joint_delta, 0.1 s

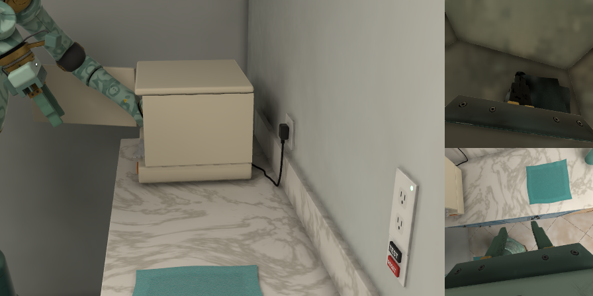R joints 110 27 -115 114 -121 57 -141, 466 -30 1204, 35 31 -88, 66 -75 0, 50. L joints -10 47 -8 76 -21 -38 -73, 409 633 945, 66 59 -47, 66 -75 -1, 0. Torso joints 529. Camera 1314 -839 1549, -47 82 -34, 87 50 1

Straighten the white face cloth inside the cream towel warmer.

R500500500500500500500500 L491494514504511475508500
